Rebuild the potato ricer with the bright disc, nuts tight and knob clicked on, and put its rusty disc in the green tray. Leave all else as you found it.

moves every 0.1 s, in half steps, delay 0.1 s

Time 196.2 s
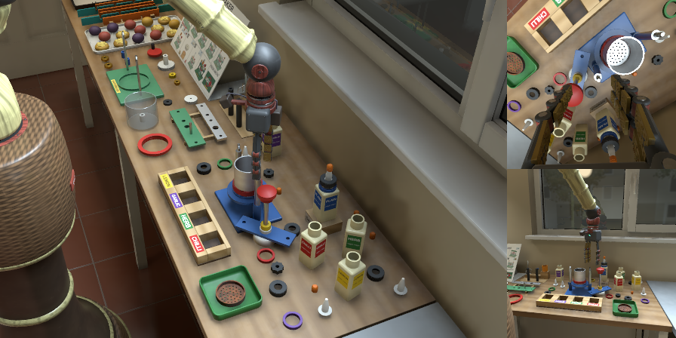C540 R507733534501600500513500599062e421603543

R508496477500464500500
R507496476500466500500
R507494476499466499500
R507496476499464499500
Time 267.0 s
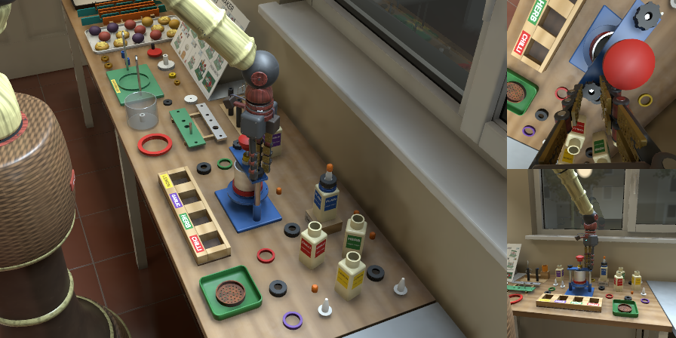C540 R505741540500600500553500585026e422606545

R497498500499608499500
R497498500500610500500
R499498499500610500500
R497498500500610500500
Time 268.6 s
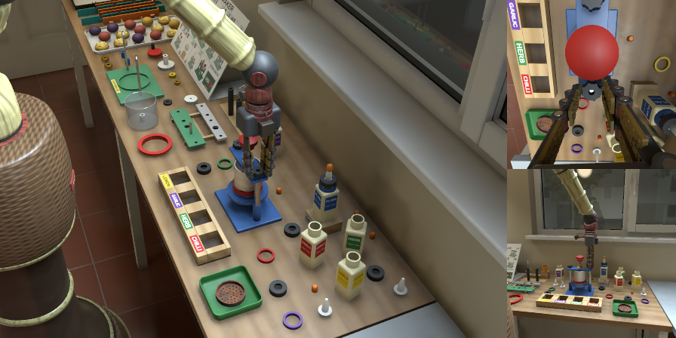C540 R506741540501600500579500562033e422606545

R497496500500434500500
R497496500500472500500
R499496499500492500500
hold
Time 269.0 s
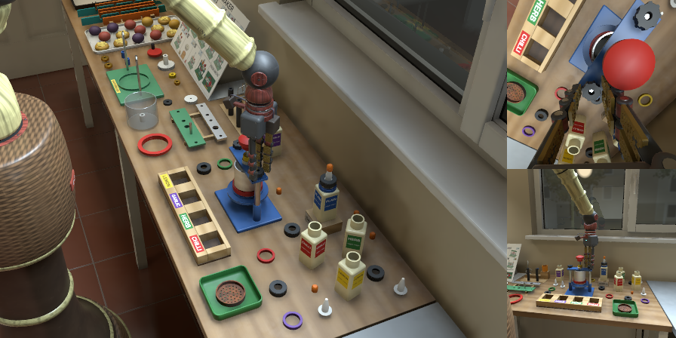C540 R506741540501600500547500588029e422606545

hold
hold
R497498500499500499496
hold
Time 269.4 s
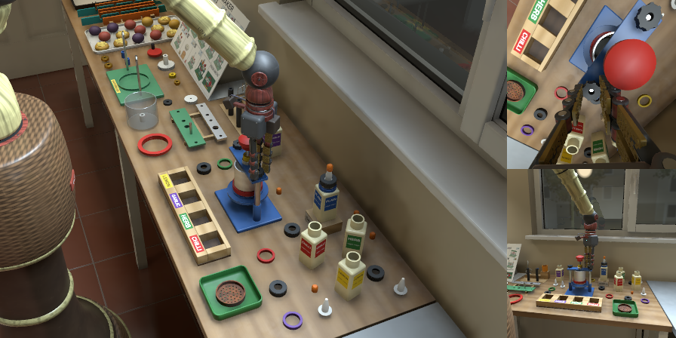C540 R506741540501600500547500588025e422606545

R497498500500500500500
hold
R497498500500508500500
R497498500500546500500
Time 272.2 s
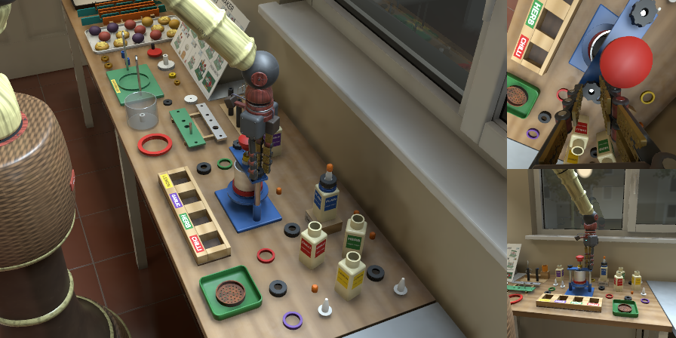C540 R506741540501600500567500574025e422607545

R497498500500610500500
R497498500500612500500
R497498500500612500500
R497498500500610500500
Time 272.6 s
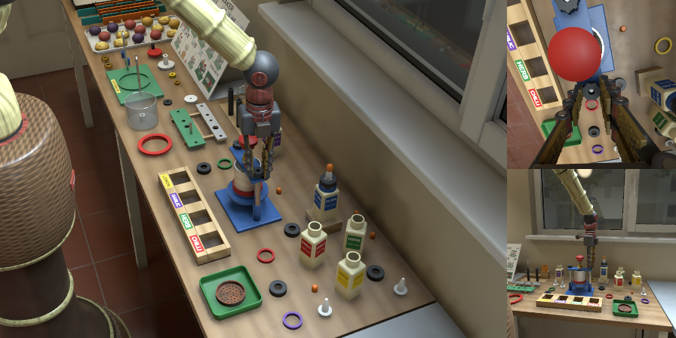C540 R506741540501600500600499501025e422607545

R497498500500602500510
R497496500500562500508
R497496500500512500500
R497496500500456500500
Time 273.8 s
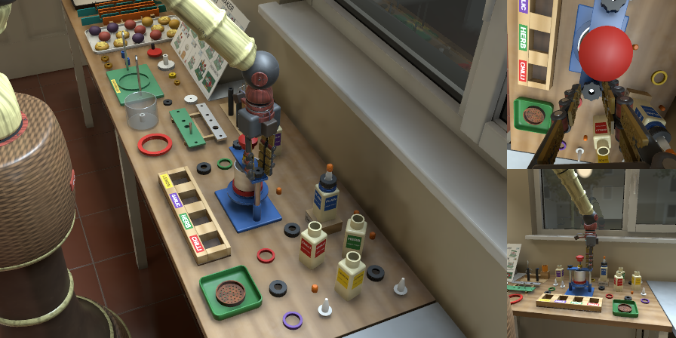C540 R506741540501600500565500576033e422606545

R497496500500476500500
R499496501500492500500
R499498501500502500500
R497498500500544500500
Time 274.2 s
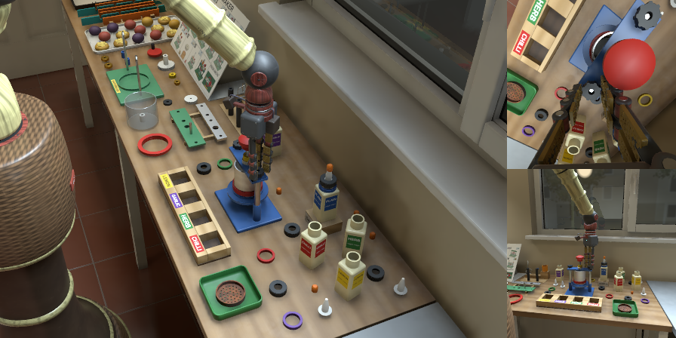C540 R505741540501600500548500588026e422606545

R499498501500588500500
R500498500500608500500
R499498499500610500500
R499498499500610500500
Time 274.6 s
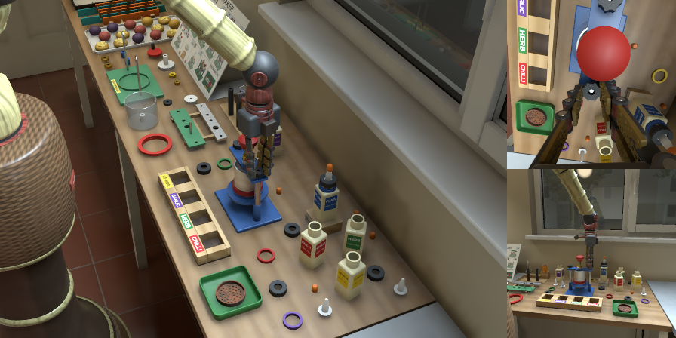C540 R505741540501600500591499542025e422607545

R497498500500612500500
R497496500500612500500
R497496500500602500510
R497496500500562500508
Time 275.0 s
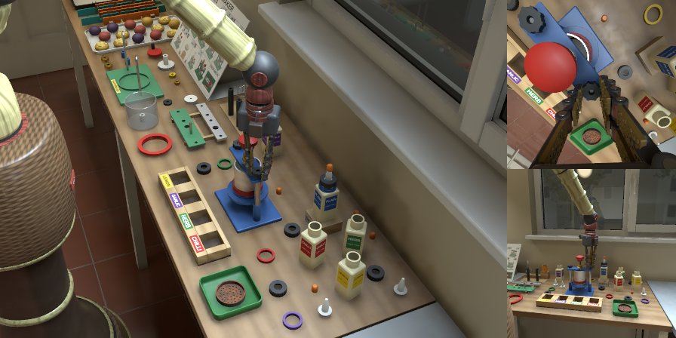C540 R506741540501600500592499461025e422607545

R497496500500512500500
R497496500500456500500
R497496500500414500500
R497496500500396500500
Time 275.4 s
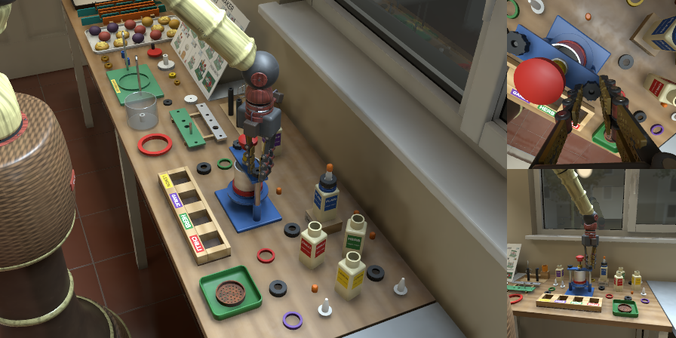C540 R506741540501600500594499466030e422606545

R497498500499392499500
R497498500499392499500
R497496500500392500500
R499496499500394500500
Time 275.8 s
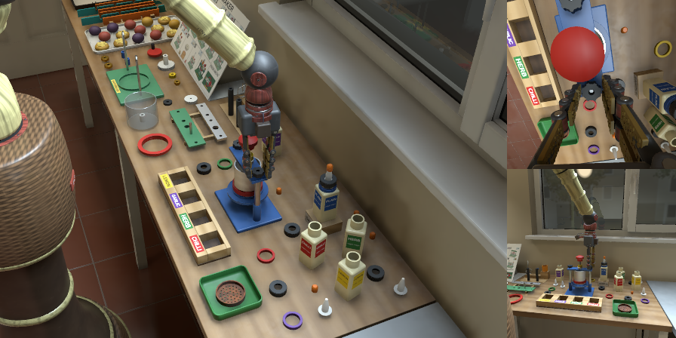C540 R506741540501600500589499545033e422606545

R499496499500400500488
R497498500500434500500
R497496500500472500500
R497496500500492500500
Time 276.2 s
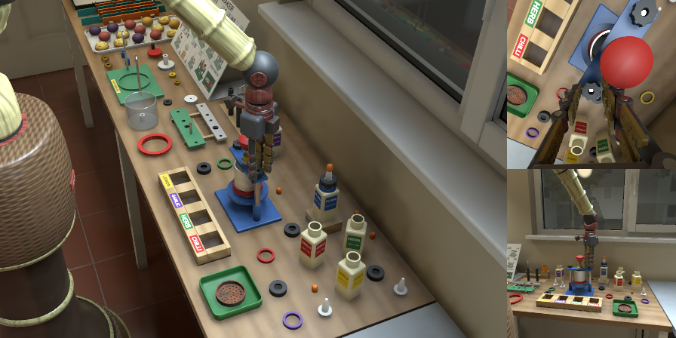C540 R506741540501600500549500587032e422606545

hold
hold
hold
hold
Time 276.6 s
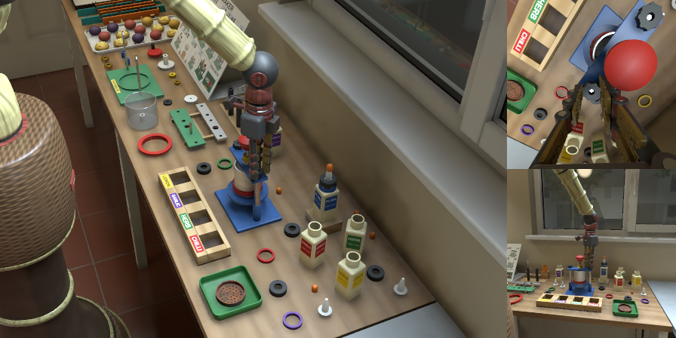C540 R506741540501600500547500588025e422606545

R499496501500546500500
R499496501500594500500
R497496500500610500500
R497496500500610500500
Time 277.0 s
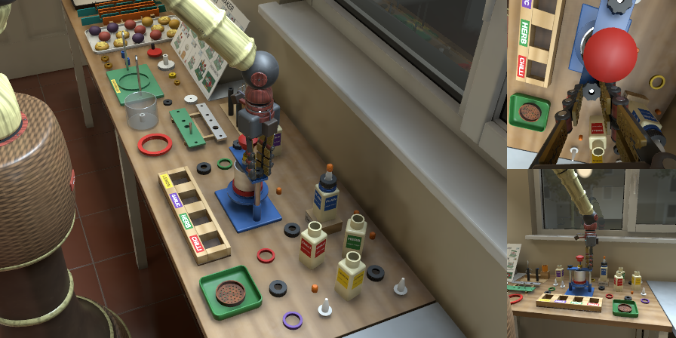C540 R506741540501600500586500550025e422607545

R497496500500610500500
R497496500500610500500
R497496500500610500500
R497496500500602500510
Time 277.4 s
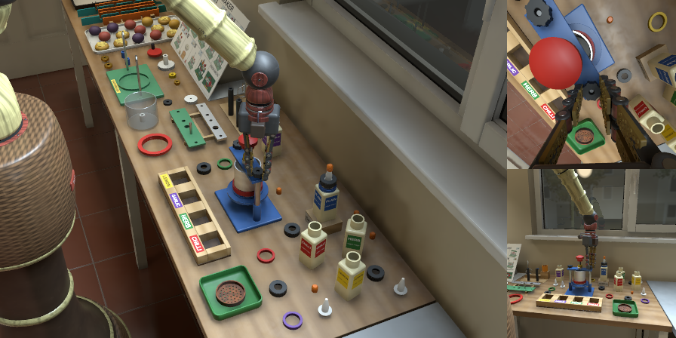C540 R506741540500600500595499470025e422607545

R497496500500562500508
R497496500500512500500
R497496500500456500500
R497496500500414500500
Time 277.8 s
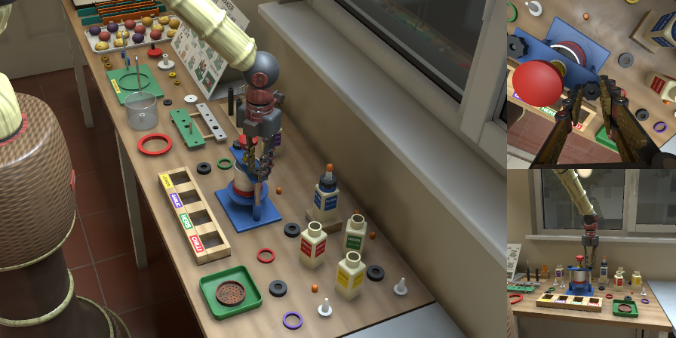C540 R506741540500600500591500458030e422607545

R497496500500396500500
R497498500500394500500
R497498500500392500500
R497498500500392500500
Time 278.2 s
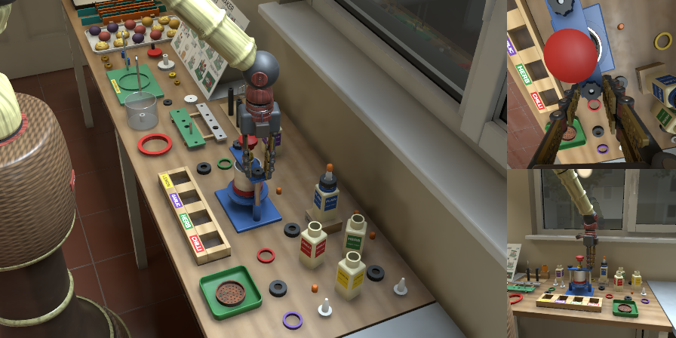C540 R506741540500600500593500536035e422607545

R497496500500394500500
R497496500501400499489
R499496499501436499500
R499496499500474500500
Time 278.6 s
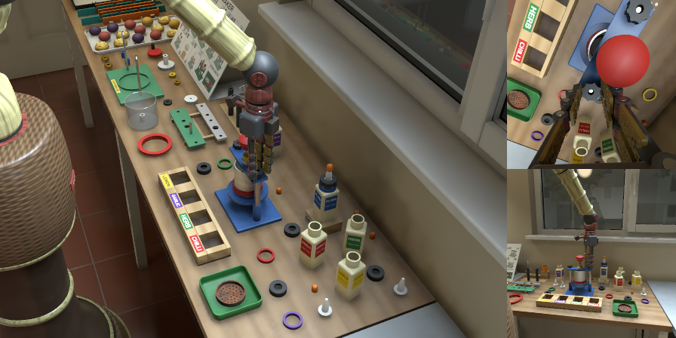C540 R505741540501600500551499586026e422606545

hold
R500496500500504500500
R500496500499544499496
R500496500499588499500
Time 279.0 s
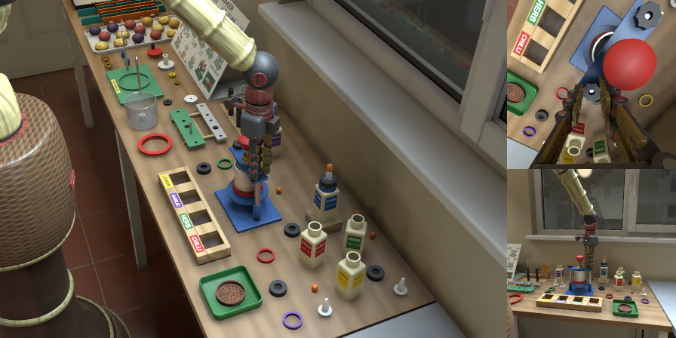C540 R505741540501600500559500581025e422607545

R500496500500608500500
R499496499500612500500
R499496499499612499500
R499496499499612499500
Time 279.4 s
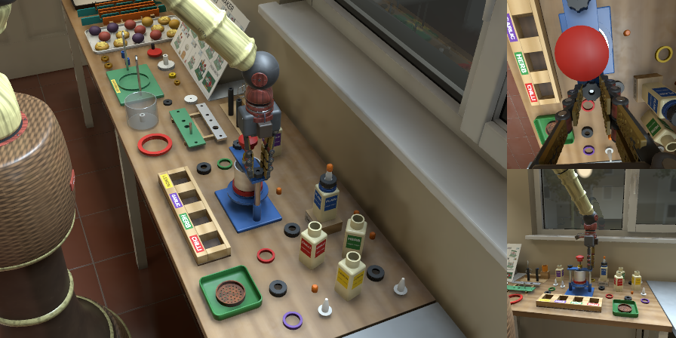C540 R506741540500600500599500511025e422607545

R497496500500610500500
R497496500500602500510
R497496500500562500508
R497496500500512500500
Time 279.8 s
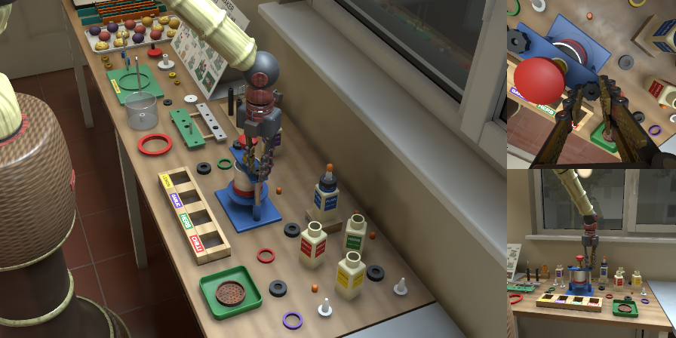C540 R506741540500600500584500446026e422607545

R496496499500456500500
R497496500500414500500
R497498500500396500500
R497498500500392500500
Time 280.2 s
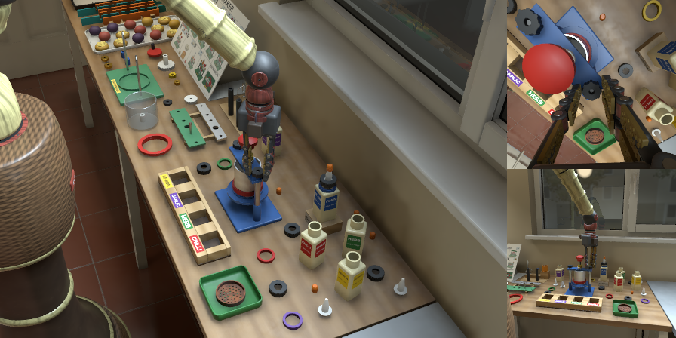C540 R506741540500600500600499496033e422607545

R497498500500392500500
R497496500500394500500
R497496500500394500500
R497496500501400499488
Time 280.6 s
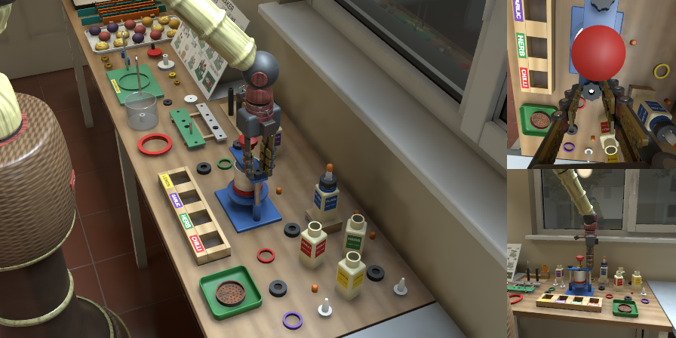C540 R506741540501600499572500569033e422607545

R499496499500436500500
R499496499500474500500
R499496501500492500500
R497498500500504500500
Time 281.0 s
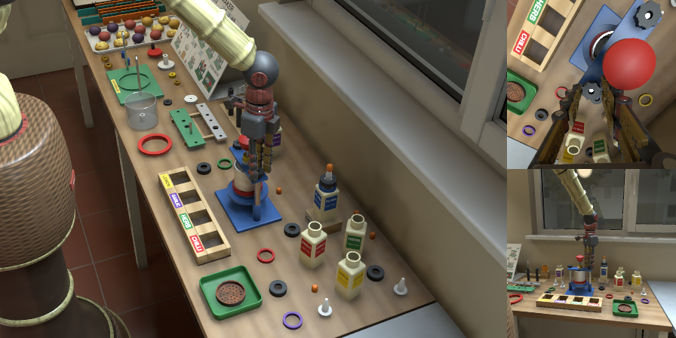C540 R506741540501600500548500588027e422607545

R497496500500544500500
R497498500500588500500
R499498501500608500500
R499498499500610500500
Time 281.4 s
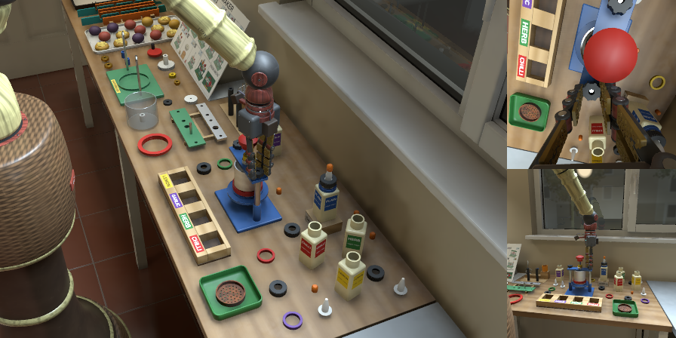C540 R505741540500600500586500551025e422607545

R497496500500610500500
R497496500499610499500
R497496500499612499500
R497496500500604500510
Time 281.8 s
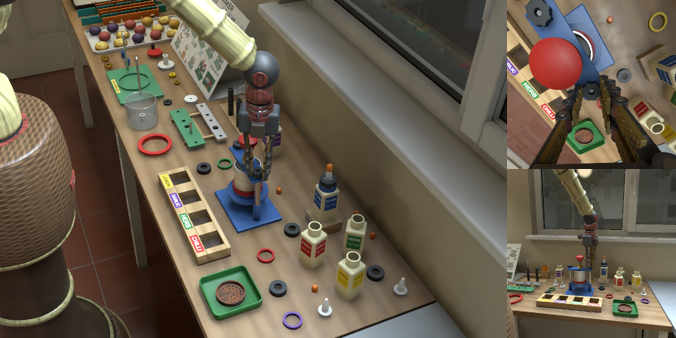C540 R506741540500600499595499470025e422607545

R497496500500562500508
R497496500500512500500
R497496500500456500500
R497496500501412499500
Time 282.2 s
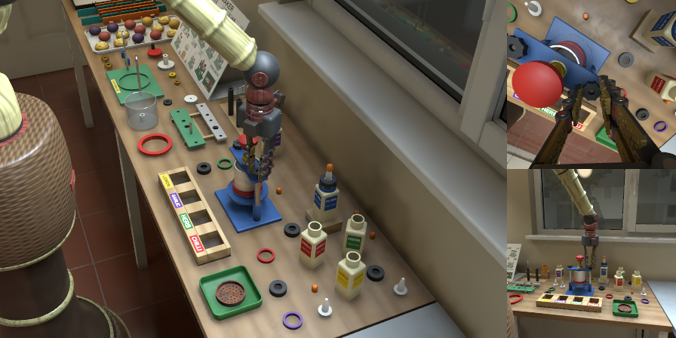C540 R506741540500600500591500458028e422607545

R497496500501394499500
R499498499500394500500
R499498499500394500500
R497498500500392500500
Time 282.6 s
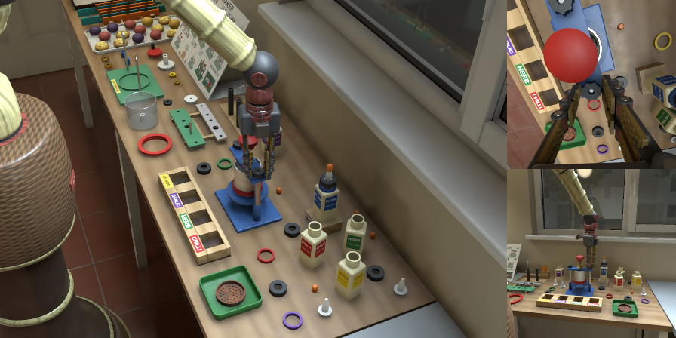C540 R506741540501600500594499535033e422607545

R497496500500392500500
R497496500500400500488
R497496500500434500500
R497496500500472500500
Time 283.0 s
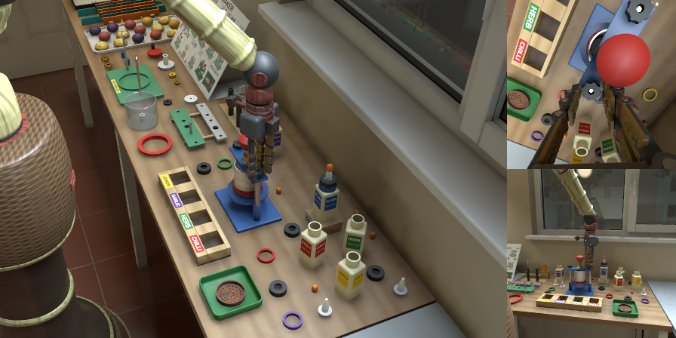C540 R506741540501600500550500587033e422607545

hold
hold
hold
hold
hold
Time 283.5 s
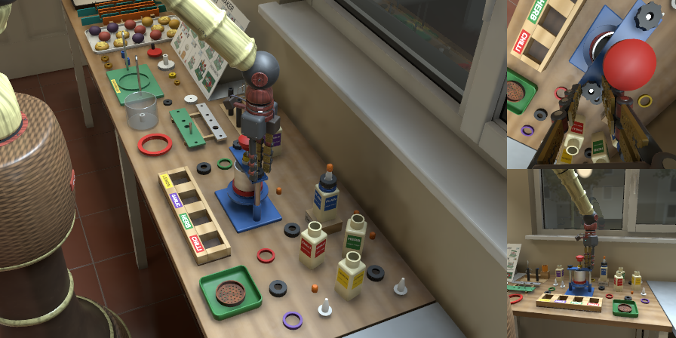C540 R506741540500600500547500588032e422607545

hold
hold
R497498500500546500500
R497498500499592499500
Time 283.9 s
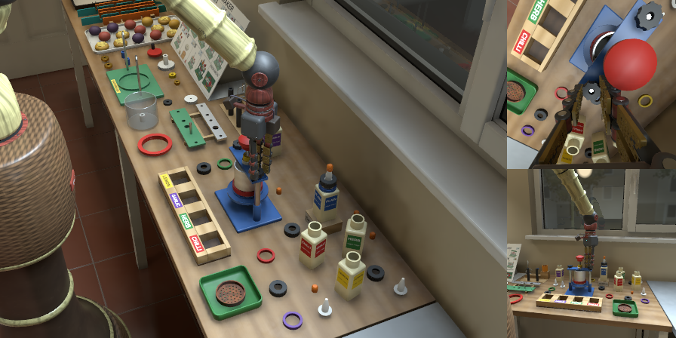C540 R506741540500600500551500586026e422607545

R497496500499608499500
R497496500500610500500
R497496500501610499500
R497496500501610499500
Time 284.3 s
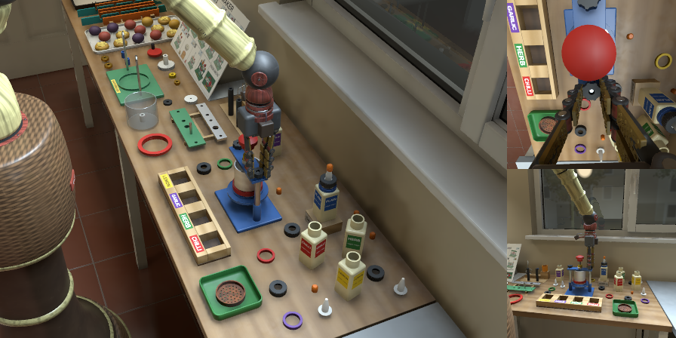C540 R506741540500600500598500522025e422607545

R497496500500610500500
R497496500500604500510
R497496500500564500508
R497496500500512500500
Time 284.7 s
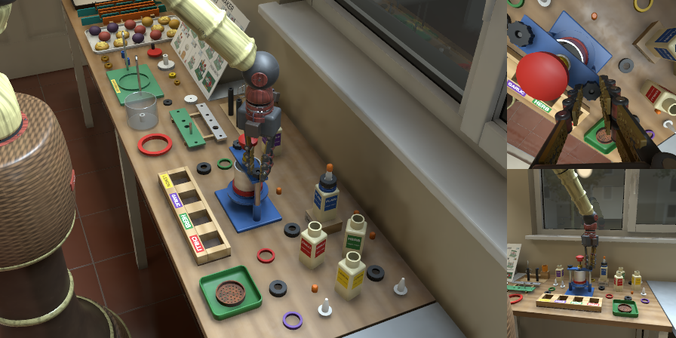C540 R506741540501600500585499447025e422607545

R497496500500454500500
R497496500500412500500
R497496500500396500500
R497496500500394500500
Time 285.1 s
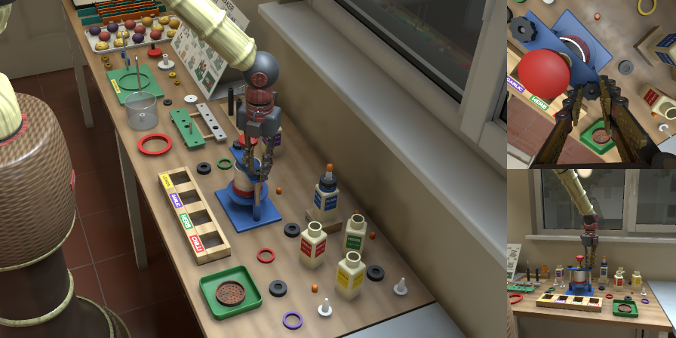C540 R506741540501600500599499486025e422607545

R497496500500392500500
R499498499500392500500
R499498499500394500500
R497496500500400500485
